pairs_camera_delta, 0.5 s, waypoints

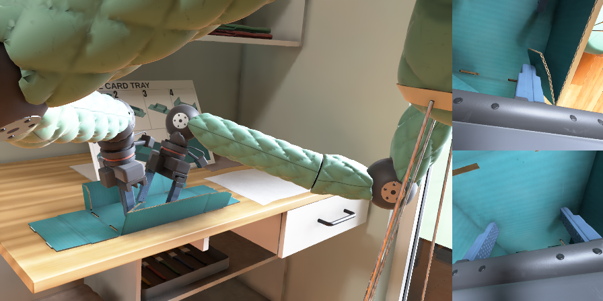R -174 128 1069, -34 94 -2, 67 23 -70, 99. L -209 131 957, 8 92 38, 67 23 -70, 0. Base. Camera 1221, 7 -97 -25

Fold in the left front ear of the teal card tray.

R: position x=+0 y=+4 z=+1 rotation rx=-0.1 ry=-0.2 rz=+0.4 grip=+1 | L: position x=-19 y=+0 z=-2 rotation rx=-0.2 ry=-0.1 rz=-0.2 | base forward=+0 left=+0 turn_left=+0.0
